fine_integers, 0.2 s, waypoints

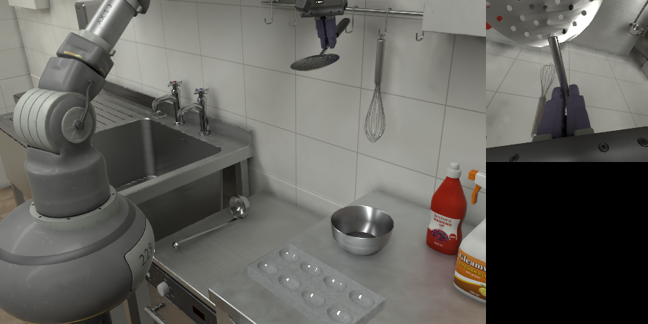R 545 339 1375, 16 29 -94, -95 31 -7, 8. Camera 475 -784 1586, -12 90 -42, 99 10 -5
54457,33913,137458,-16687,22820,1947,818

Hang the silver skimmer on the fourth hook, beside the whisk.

54665,34243,136214,-16659,22790,1959,33
